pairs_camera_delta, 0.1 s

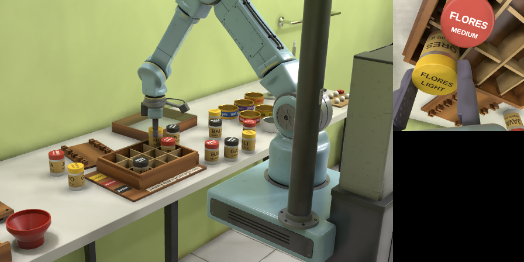R -127 4 1693, -1 94 35, 6 35 -94, 43. Base. Camera 1453, 1 -94 -35

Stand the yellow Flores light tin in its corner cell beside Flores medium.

position x=+0 y=+18 z=+7 rotation rx=+0.1 ry=+0.0 rz=+0.1 grip=-9 | base forward=+0 left=+0 turn_left=+0.0
